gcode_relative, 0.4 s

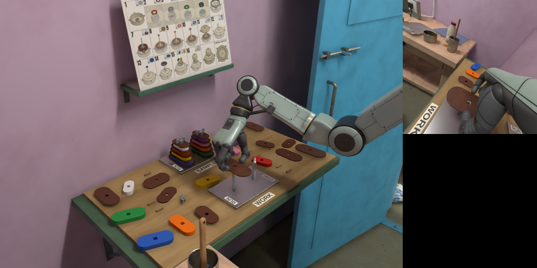R 545 346 120, -17 -4 -98, -14 99 -2, 32, tips 21 22 132, 22 90 132, 8 54 76, -14 51 68. Base. Camera -264 983 777, 75 -47 -46, -54 -84 -2

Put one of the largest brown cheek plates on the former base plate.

G91 G1 X-0.2 Y0.1 Z-34.0 A0.0 B0.0 C0.0 S16.4
